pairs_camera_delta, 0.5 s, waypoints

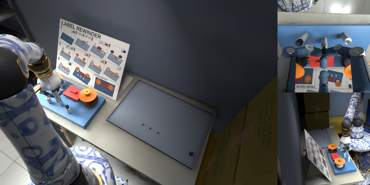R -368 19 786, -3 61 79, -55 -67 50, 9, tips 0 -13 132, 11 6 132, -11 6 132. Camera 756, 4 -61 -79

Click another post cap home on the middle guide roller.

position x=-2 y=+2 z=+3 rotation rx=+0.1 ry=-0.2 rz=+0.2 grip=-9 thumb thumb_x=+0 thumb_y=+11 thumb_z=-8 index index_x=-15 index_y=-8 index_z=-13 middle middle_x=+15 middle_y=-9 middle_z=-14
